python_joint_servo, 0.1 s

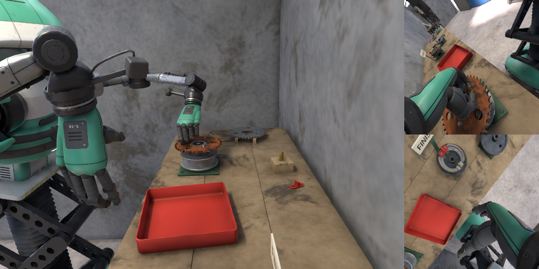R joints 90 77 -55 101 -77 110 -62, 451 -336 1045, 1 75 -67, -1 -67 -75, 96, tips 15 -12 123, 21 106 124, 4 106 125, -13 107 122, -28 104 102. L joints 102 49 -94 90 125 -71 -67, 505 130 909, 0 1 -100, 21 98 1, 2, tips 18 -34 105, 18 -58 107, 7 -44 70, -10 -40 62, -21 -39 56. Torso joints 201. Base. Camera 654 -775 1249, -10 94 -32, 99 8 -7
right.servo_j([1.562, 1.348, -0.955, 1.755, -1.340, 1.922, -1.084])
right.gripper.move(0.096)
right.move_thumb(0.015, -0.012, 0.123)
right.move_index(0.021, 0.106, 0.124)
right.move_middle(0.004, 0.106, 0.125)
right.move_ring(-0.013, 0.107, 0.122)
right.move_little(-0.028, 0.104, 0.102)
left.servo_j([1.784, 0.851, -1.644, 1.572, 2.177, -1.240, -1.173])
left.gripper.move(0.002)
left.move_thumb(0.018, -0.034, 0.105)
left.move_index(0.018, -0.058, 0.107)
left.move_middle(0.007, -0.044, 0.070)
left.move_ring(-0.010, -0.040, 0.062)
left.move_little(-0.021, -0.039, 0.056)
torso.move(0.201)
base.move(0.000, 0.000, 0.000)

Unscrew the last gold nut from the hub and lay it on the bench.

right.servo_j([1.563, 1.347, -0.955, 1.754, -1.341, 1.922, -1.083])
left.servo_j([1.857, 1.006, -1.732, 1.819, 1.956, -0.925, -0.598])
left.gripper.move(0.000)
left.move_thumb(0.018, -0.039, 0.103)
left.move_index(0.019, -0.052, 0.104)
left.move_middle(0.007, -0.044, 0.067)
left.move_ring(-0.010, -0.040, 0.059)
left.move_little(-0.020, -0.040, 0.054)
